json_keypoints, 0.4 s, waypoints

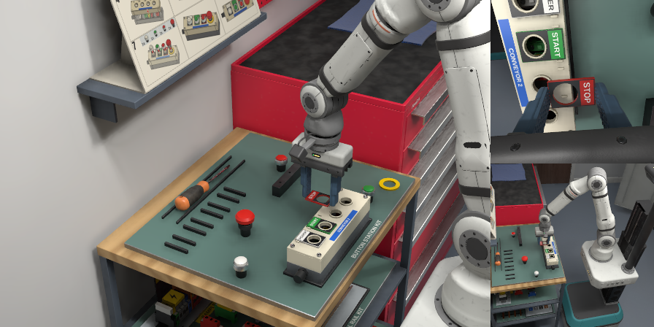R 429 -114 910, 1 0 -100, 100 0 1, 50. Base. Camera -116 1024 1799, 45 -71 -54, -85 -52 -3
{"arm": {"points": [428.2, -113.4, 1029.8, 394.4, -113.7, 909.5, 464.5, -113.6, 910.2]}, "base": [0.0, 0.0, 0.000]}

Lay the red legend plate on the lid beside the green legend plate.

{"arm": {"points": [397.3, -110.6, 1021.1, 364.0, -110.7, 901.0, 431.3, -110.6, 901.1]}}
